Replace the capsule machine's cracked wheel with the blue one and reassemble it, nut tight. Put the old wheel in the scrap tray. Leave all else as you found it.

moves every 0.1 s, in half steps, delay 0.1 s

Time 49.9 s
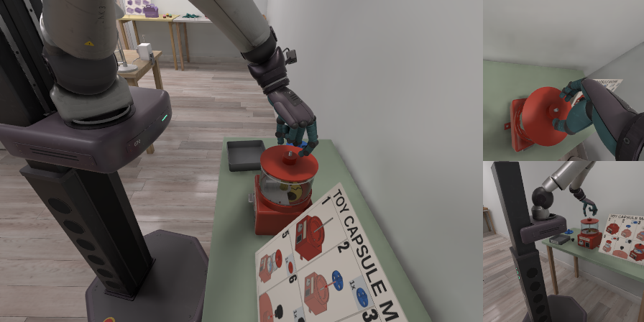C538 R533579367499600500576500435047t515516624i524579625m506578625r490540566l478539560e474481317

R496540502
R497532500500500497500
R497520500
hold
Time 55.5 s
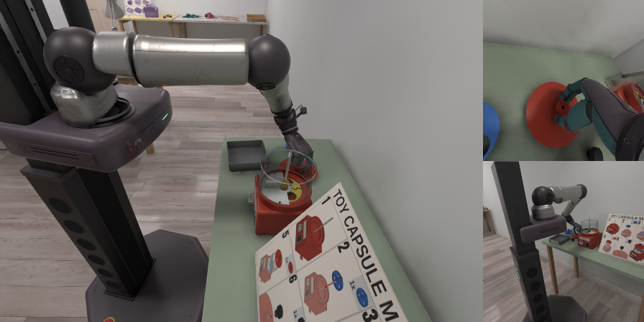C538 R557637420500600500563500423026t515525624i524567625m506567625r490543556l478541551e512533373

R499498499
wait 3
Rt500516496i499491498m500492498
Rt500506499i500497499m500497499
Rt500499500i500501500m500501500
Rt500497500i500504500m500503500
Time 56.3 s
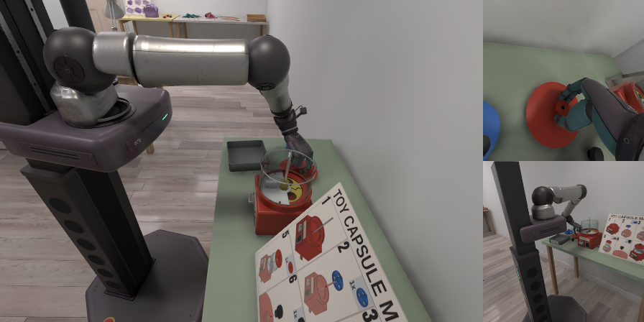C538 R557637420500600500563500423027t515524625i524567625m506567625r490543556l478541551e512533373

Rt500495500i500505500m500505500
Rt500490500i500511500m500511500r500498503l500500503
Rt500492500i500508500r500498506l500499503
Rt500495500m500506500r500499504l501498506
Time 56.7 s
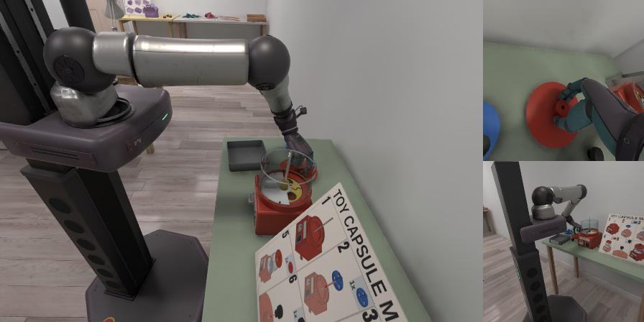C538 R557637420500600500563500423043t515517625i524575625m506575625r490542557l478541552e512533373

Rt500499500r500499502
Rr500500502l500500503
R499496499t500501500l500500502
R497480497r500500502l500500502
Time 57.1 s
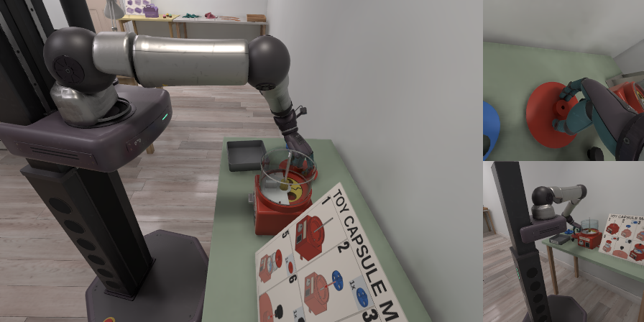C538 R557637420500600500563500423049t515515625i524578625m506579625r490541562l479540557e512533373

R497458497r500500502
R497428497r500500502
R496406496t500506500i500494500m500494500r500499503l500500501
R490390491499502499500t500512500i500488500m500488500
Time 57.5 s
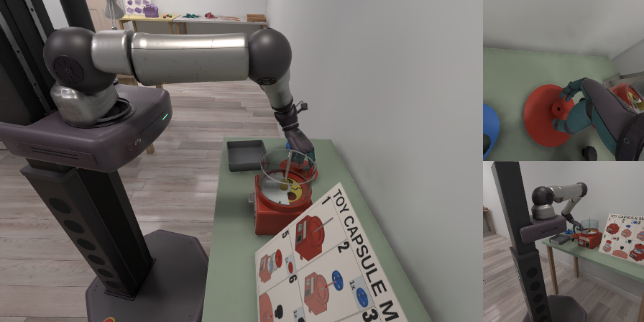C538 R557628420500600500563500423048t515515625i524578625m506579625r490541564l479539559e512525370

R483382483497502497500t500512500i500488500m500488500
R474382475494500498500t500501500i500498500m500498500
R465386467493500496500t501511497i499494499m500495498r500500499l501500499
R453396456490500494500t500504500i500497500m500496500r500501500l501500500e475424459
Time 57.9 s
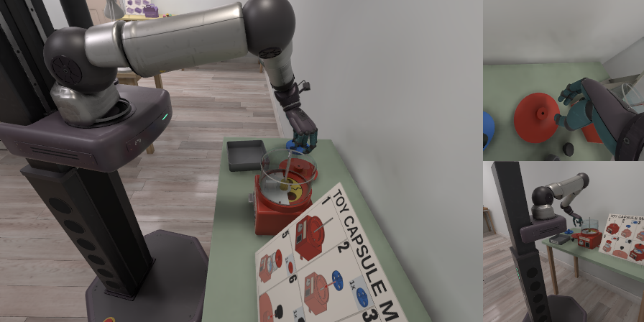C538 R554608417502600498563497422028t515525625i524568625m506569625r490540566l478539560e509510364

R444406445490500491500t501514497i499492499m500492498r500501499l500500499
R436420433488500489500t502525491i498487496m500487495r500500497l500500497
R429432426485500490500t500504499i500497499m500498499r499500500l500499500
R421450420484500488500t499491503i501504501m500504502r500500501l500500501
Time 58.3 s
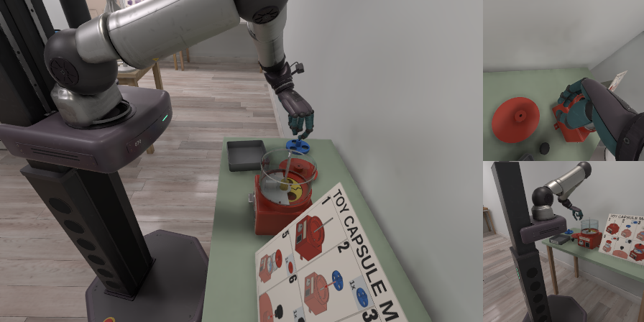C538 R544591406508599492563488423000t517545620i522557623m506557622r490540564l479539558e503496356

R417464416482500487500r500500502
R417478416482502487500t499490503l500500501
R421492420484502488500e479472479
R435508435487500491500e492492485
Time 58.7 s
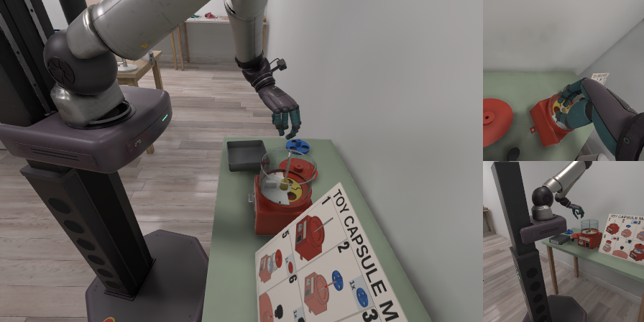C538 R530585391516597481561475425018t515531624i524563625m506564625r490540566l479539560e497487351

R450524448490500494500
R465536467493500496500
R478542480
R488542489499500499500
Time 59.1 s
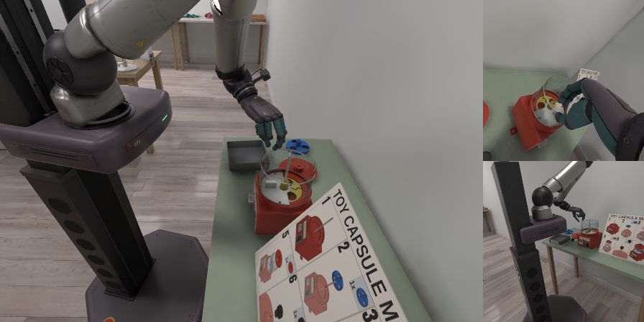C538 R522590382520595476560468426019t515530625i524564625m506564625r490540566l478539560e499489351

R493536493499500499500
R496524496
hold
hold
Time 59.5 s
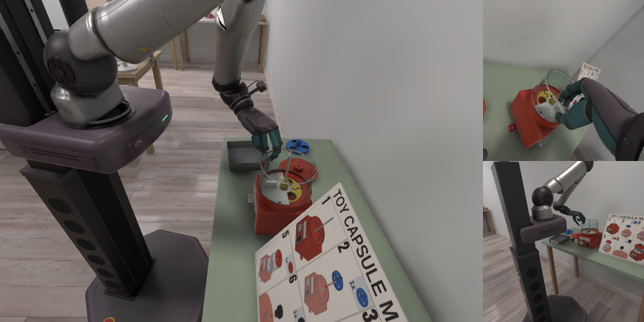C538 R521596381521595475560467427019t515530625i524564625m506564625r490540566l478539560e501493353

Rt500506499i500496500m500496500
Rt500506499
Rt500506500i500496500m500496500
Ri500496500m500496500
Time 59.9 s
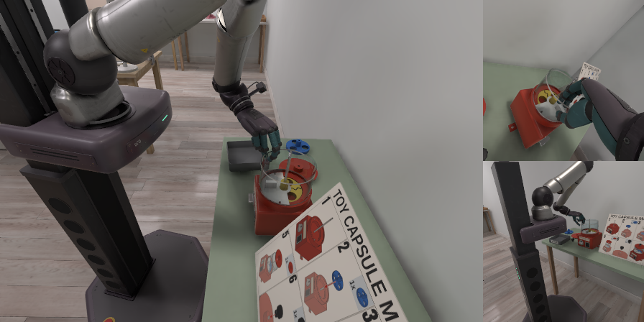C538 R521596381521595475560467427010t515535624i524560625m506560625r490540566l478539560e501493353

Rt500503500i500496500m500496500
Rt500504500i500496500m500496500
Rt500504500i500495500m500495500
Rt500504500i500495500m500495500
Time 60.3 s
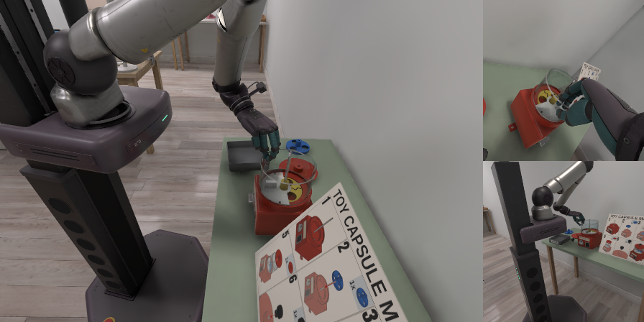C538 R521596381521595475560467427002t515539624i524556625m506556625r490540566l478539560e501493353

Rt500504500i500498500m500498500
Rt501515494i498493497m500494496r500500499l500500499
Rt504529485i496486493m499487492r500500497l501500497
Rt506540475i495480489m498481488
Rt506537477r500500497l501501497
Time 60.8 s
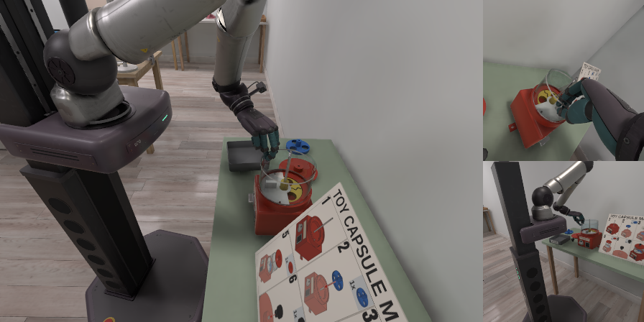C538 R521596381520595475560467427000t515542624i523554625m506554625r490540564l479539558e501493353

Rt506537478i496479490r500500497l501501497
R499494499t506536478m497481488
R499478499r500500497l500500498
R497456497i496479489r500500497l500500498
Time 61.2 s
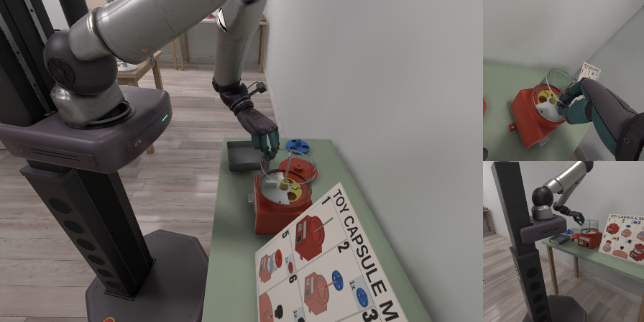C538 R521595381520595475560467427000t515543623i522554625m507554625r490540561l479540555e501492352

R497434497e468452479
R499418499r500501498l500501498e457442476
R503400500e445432475
R509386502499502499500i495481490r499501498e432422477
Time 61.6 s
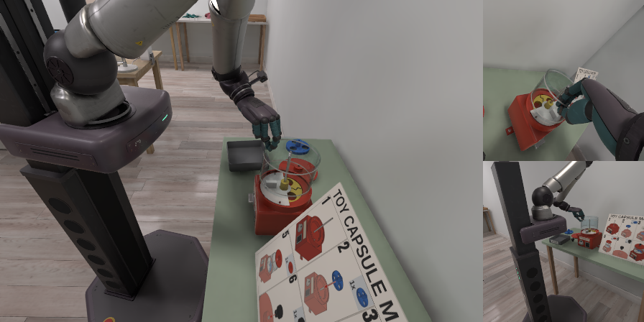C538 R521584381520595475560468427000t515543623i524553625m508554625r490540558l479540552e493482348

R520378507e429426480
R535382512500504500500i495481490r499501499l500501499
R555400519500506500500
R575426524500508500500
